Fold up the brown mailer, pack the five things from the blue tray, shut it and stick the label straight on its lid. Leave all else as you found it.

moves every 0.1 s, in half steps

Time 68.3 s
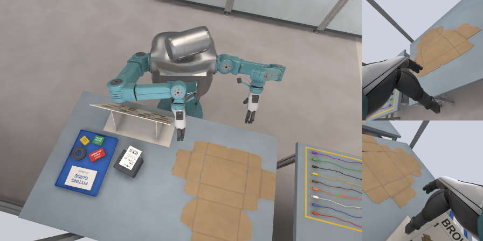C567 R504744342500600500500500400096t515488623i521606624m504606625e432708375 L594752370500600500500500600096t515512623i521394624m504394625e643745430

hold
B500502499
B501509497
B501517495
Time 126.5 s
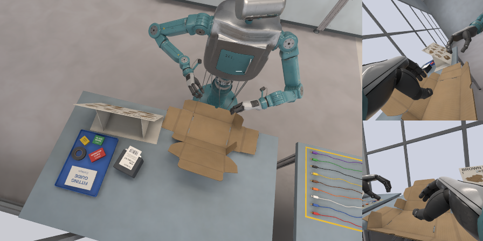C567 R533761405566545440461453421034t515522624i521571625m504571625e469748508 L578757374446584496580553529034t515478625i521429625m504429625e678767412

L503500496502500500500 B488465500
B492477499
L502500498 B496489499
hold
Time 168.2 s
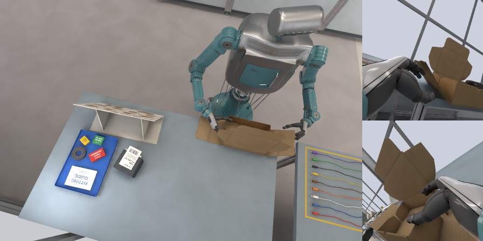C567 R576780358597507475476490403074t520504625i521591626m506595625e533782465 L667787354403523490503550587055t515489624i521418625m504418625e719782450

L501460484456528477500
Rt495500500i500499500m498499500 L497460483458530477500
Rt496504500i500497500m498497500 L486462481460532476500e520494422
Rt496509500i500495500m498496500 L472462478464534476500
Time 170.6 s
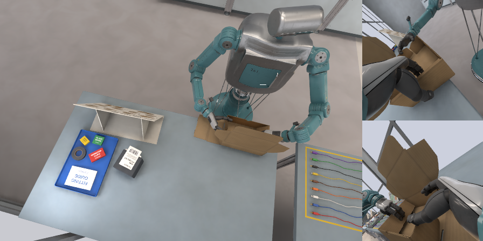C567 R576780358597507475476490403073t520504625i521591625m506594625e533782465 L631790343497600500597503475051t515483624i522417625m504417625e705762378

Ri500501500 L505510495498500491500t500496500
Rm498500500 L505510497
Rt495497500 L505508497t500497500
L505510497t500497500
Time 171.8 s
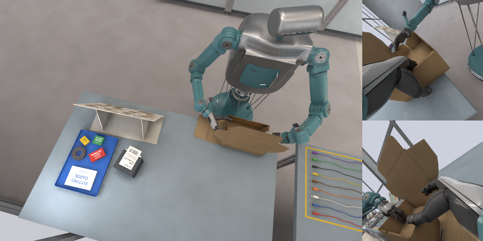C567 R576780358597507475476490403075t520503625i521593626m506594625e533782465 L633794342500600500597500475041t515472624i522417625m504416625e707762379

L500510498t500497500
L502510498t500497500
L502510498t500497500
L502510498i499501500m501500500
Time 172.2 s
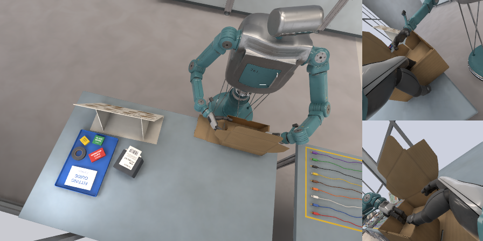C567 R576779358597507475476490403075t520503625i521593626m506594625e533782465 L633796342500600500597500475038t515469624i522416625m504415625e707763379

Lt500498500i499501500m501500500
Lt500498500i500501500m500500501
Lt500497500i500501500
hold
Lt500497500i500501500m500501499
hold
Lt499497500
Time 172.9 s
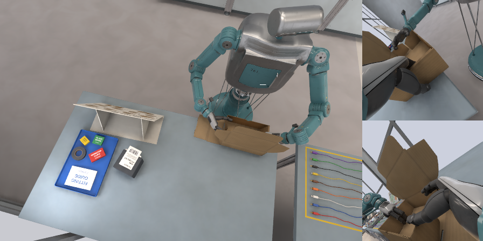C567 R576779358597507475476490403075t520503625i521593626m506594625e533782465 L633796342500600500597500475035t516464624i521414625m504414625e707763380

L502504498t499497500m500500501
Lm500500501
L502504498t500497500i500501500
Lt500497500
L502506498t500497500
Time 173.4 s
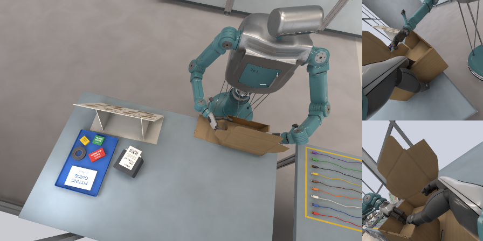C567 R576779358597507475476490403075t520503625i521593626m506594625e533782465 L633796342500600500597500475032t515460625i521413625m504413626e707763380

hold
Lt501493497i500506500m500503499
Lt502483493i499514500m500507499
Lt503474487i499521498m500511498
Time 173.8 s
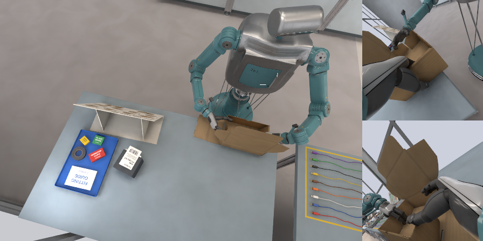C567 R576779358597507475476490403075t520503625i521593626m506594625e533782465 L634796342499600500597500475028t515457624i521414625m504413625e707763380

Lt503474487i499521498m500511499
Lt503474487i500521498m500510499
hold
Lt503474487
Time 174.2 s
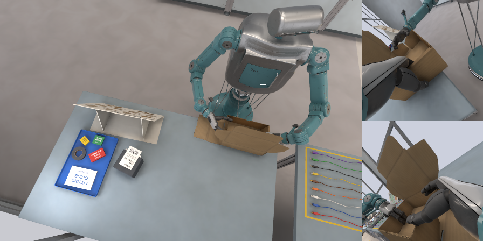C567 R576779358597507475476490403075t520503625i521593626m506594625e533782465 L634796342499600500597501475021t515455623i521419625m504418625e707763380

hold
hold
hold
hold
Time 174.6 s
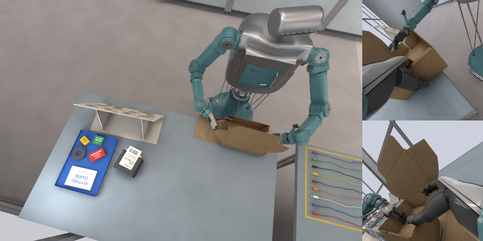C567 R576779358597507475476490403075t520503625i521593626m506594625e533782465 L634796342499600500597501475020t515454623i521420625m504419625e707763380

hold
L494500499t502480490i499513498m500504499
L490494500500502498500t501492497i500505500m500502500
L486488499t500501500i500499500m500499500
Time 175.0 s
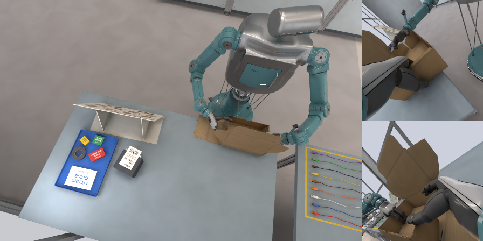C567 R576779358597507475476490403076t520503625i521593626m506594625e533782465 L634796342500600500597500475020t515455623i521420625m504419625e706763379

L484484499500504500500
L484482499
L486484499
L490490500t500494498m500501500
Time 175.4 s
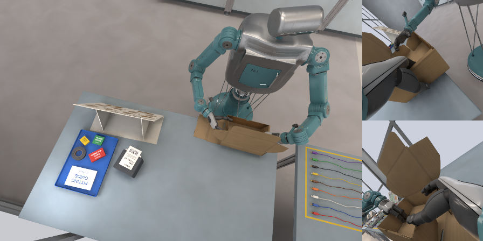C567 R576779358597507475476490403076t520502625i521593626m505594625e533782465 L632793342500600500596500474029t515462625i521418625m504418625e705761378

L492494500t500492498
Lt500490497i500501500
Lt500492498i500503500
Lt501484494i500509499m500504499
Lt502476490i499514498m500507499
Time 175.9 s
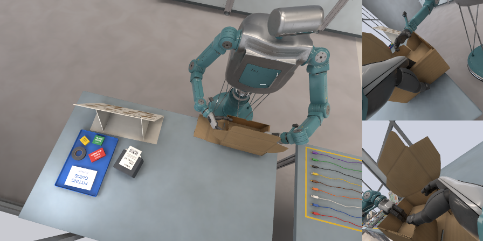C567 R576779358597507475476490403076t520502625i521593626m505594625e533782465 L632793342501600500596500474027t515462625i521421625m504419625e704761378

Lt503474489i499513498m500507499
Lt503476490i500512498
L492498500
hold
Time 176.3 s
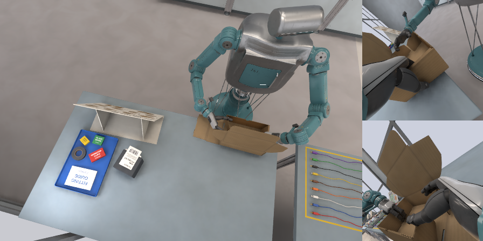C567 R576779358597507475476490403076t520502625i521593626m505594625e533782465 L632793342501600500596500474020t515458624i521424625m504422624e704761378

Lm500504499
L494498501
hold
hold
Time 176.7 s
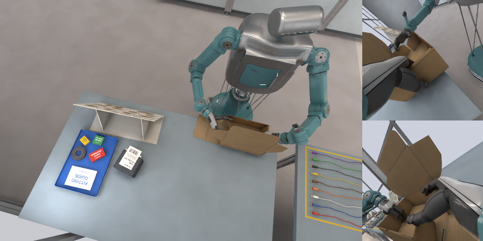C567 R576779358597507475476490403076t520502625i521593626m506594625e533782465 L632793342500600500596500474020t515458624i521424625m504423624e704761378

hold
hold
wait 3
L492502500t501489496i500506500m500502500
L492508500t500501500i500500501m500500501
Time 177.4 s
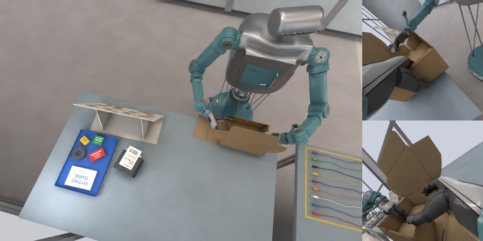C567 R576779358597507475476490403076t520502625i521593626m506594625e533782465 L632794342500600500596500474020t515459624i522424625m504423624e704761378

L493510503i500499500m500499500
L496508501t500500499i500498500m500498500
Lt500500499i500497499m500497499
Lt500500499i500497500m500497500
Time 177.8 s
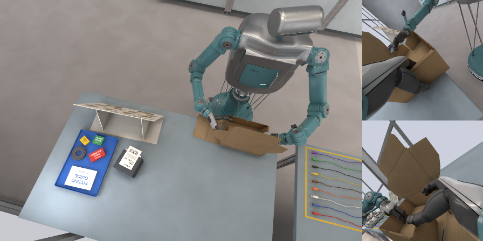C567 R576779358597507475476490403076t520502625i521593626m506594625e533782465 L631796342500600500596500473028t515463625i521420625m504420624e704762378

L496496499t500511499i500491500m500492500
L496492499t501520499i500489500m500490501
L496490497t501521499i500490500m500490501
L498492498500502500500t500512500i500497500m500493500
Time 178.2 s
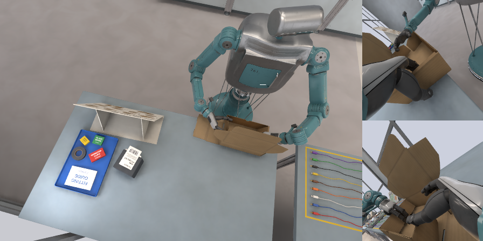C567 R576779358597507475476490403076t520502625i521593626m506594625e533782465 L630794342500600500596500473059t515482624i522408625m504408625e704762378

L498492498t500503500i500502500
L498492498m501500500
L498494498i499503500m500504500
Li499503500m500506500
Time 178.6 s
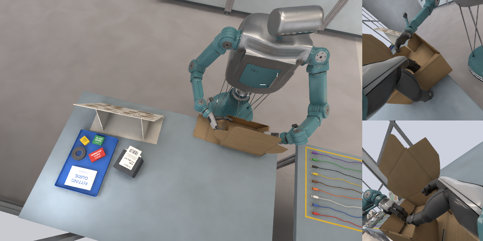C567 R576779358597507475476490403076t520502625i521593626m506594625e533782465 L630792342500600500596500473059t515483624i521410625m504409625e703761377

Lm500507500
Li500503500
Lm500505500
Li500500501
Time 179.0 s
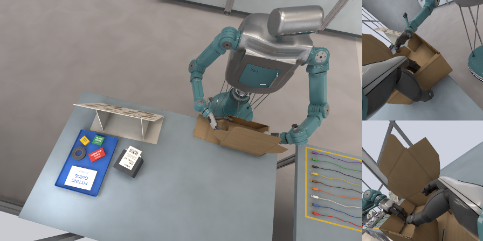C567 R576779358597507475476490403076t520502625i521593626m506594625e533782465 L630792342500600500596500473055t515483624i521412625m504413625e703761377

Lm500504500
hold
Li500502500m500504500
Li500503500
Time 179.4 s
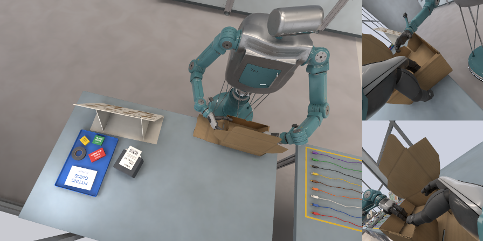C567 R576779358597507475476490403076t520502625i521593626m506594625e533782465 L630792342500600500596500473055t515483624i521412626m504414626e703761377

Li500504500
Li500504500
Li500504499m499502499
hold
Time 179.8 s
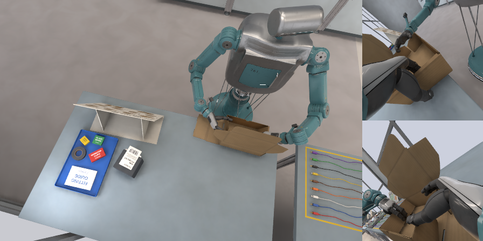C567 R576779358597507475476490403076t520502625i521593626m506594625e533782465 L630792342500600500596500473052t515483624i521416626m504416625e703761377

Li500503500
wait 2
Lm501499501
Li501503500m501498501
hold
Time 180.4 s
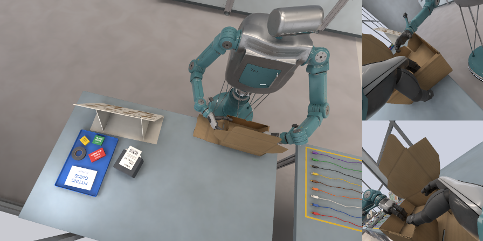C567 R576779358597507475476490403076t520502625i521593626m506594625e533782465 L630792342500600500596500473051t515483624i521417626m504416625e703761377

Lm500501500
Lm500502500
Lm500504500
Lm500504499
Li499503499
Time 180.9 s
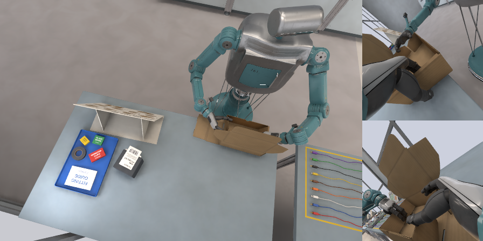C567 R576779358597507475476490403076t520502625i521593626m506594625e533782465 L630792342500600500596500473050t515483624i522418626m504418626e703761377

Li499502499m500503499
Lm500503500
hold
Lt500497500m500500501
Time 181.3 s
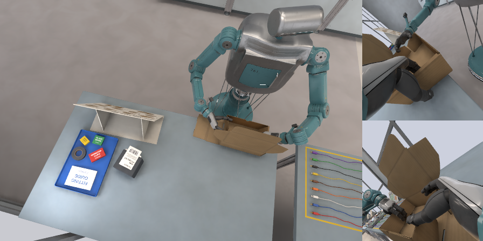C567 R576779358597507475476490403076t520502625i521593626m506594625e533782465 L630792342500600500596500473048t515483624i521420625m504420625e703761377

L498500498m500499500
L499498496t500497501i500500501
L499498496500502500500t500497501
Lt500497500
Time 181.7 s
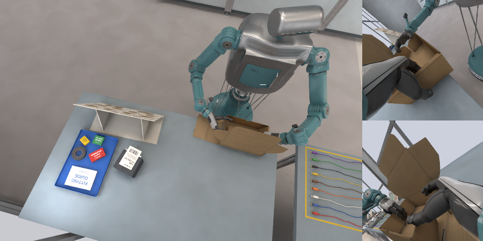C567 R576779358597507475476490403076t520502625i521593626m506594625e533782465 L630792341500600500596500472045t516479625i521419626m504418625e703761377

L498500498t500496500
Lt500496500i500500499
hold
Lt499496500
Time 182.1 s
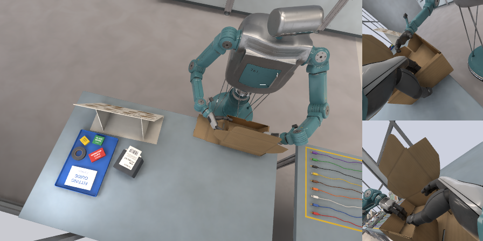C567 R576779358597507475476490403076t520502625i521593626m506594625e533782465 L630792341500600500596500472041t516475625i521418625m504418625e703761377

Lt499496500i500500501
Lt500496500
Lt500496500
Lt500496500i500500499
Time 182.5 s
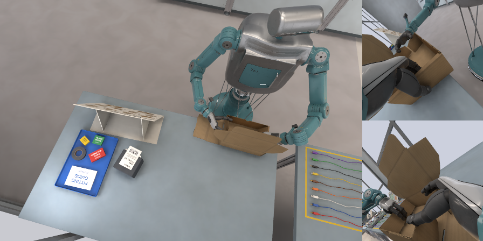C567 R576779358597507475476490403076t520502625i521593626m506594625e533782465 L630792341500600500596500472037t515470625i521418626m504418625e703761377

hold
Lt500497500i500499500
Lt500496500
Lt500499499i500502500
Lt501488495i500510499m500505499
Lt502478491i500517498m500509498
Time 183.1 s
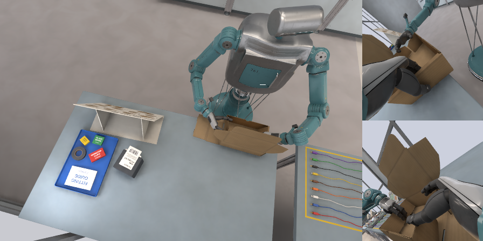C567 R576779358597507475476490403076t520502625i521593626m506594625e533782465 L630792341500600500596500472032t515466624i521419625m504419625e703761377

Lt503473488i500519497m500511498
Li499513498m500506499
Lt503478490i499513497m500505499
Rt495500500 Li499513497
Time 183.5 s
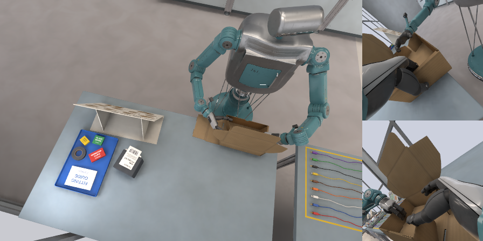C567 R576779358597507475476490403076t520502625i521593626m505594625e533782465 L631792341500600500596500472017t516459622i521427625m504426624e703760377

Lm500505499
Ri500499500 L496500501501500504500t503477490i500513497m500505499
Rt495501500 L496500499502500509500i500513497
L498500500504500511500m500505499
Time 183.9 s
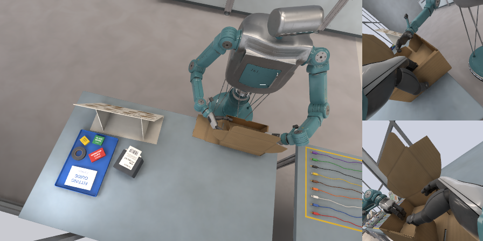C567 R576779358597507475476490403076t520502625i521592626m505594625e533782465 L631792341497600501596503472015t516458622i521428624m504428624e704761377

Ri500499500 L498498502503500513500i500513497
L498498502503500513500t502480491
L496500499504502511500
Rt495500500 L496500499504502511500m500505499
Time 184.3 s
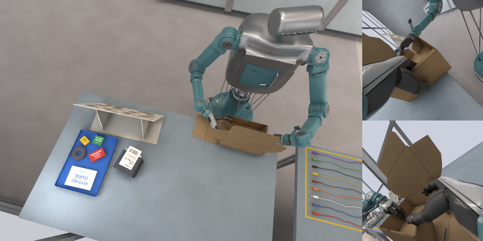C567 R576779359597507475476490403075t520503625i521592626m505594625e533782465 L631792341490599503596511472011t516455621i521430624m504429624e705762379

Ri500501500 L496498501502500509500t502481491i499514496m500506498
Lm500506498
Ri501500500 Lt502482492i499514496m500506498
Rt495503500i500498500m499499500
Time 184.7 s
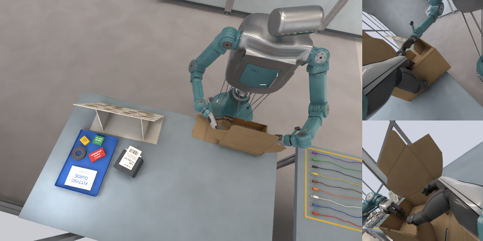C567 R576780359597507475476490403076t520502625i521592626m505594625e533782465 L631792341486599504595515472005t515452621i521433624m504432623e706763379

Rt495504500 Lm500504499
Rt495503500 Lt502483492m500505499
Rt495500499 Li500512497
Ri500501500
Rt495498500m498500500 L496502501m501505498
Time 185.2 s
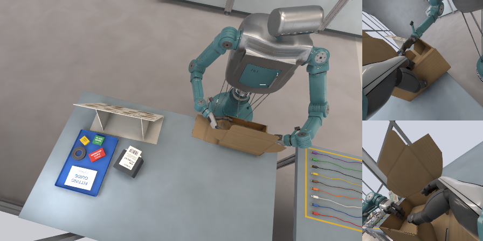C567 R576780358597507475476490403072t520505625i521591626m506593625e533782465 L631792341486599504595515472004t515452621i521434624m504433623e706763379

L496504501498500498500t503482492i500513496m501506498
Rt495498500i500501500 L496504501497500493500
L496504501498502491500
Rt495498499i500501500 L496504501498502491500
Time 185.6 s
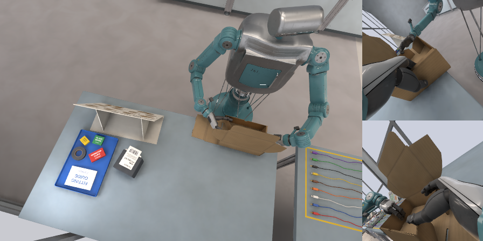C567 R576780358597507475476490403074t520503625i521592626m506593625e533782465 L631793341490599503595511472004t516452622i522434624m505433623e705763379

L498508500498500491500
Rm499501500 L498512500498500489500
L498518500498500489500
L500522500498500491500
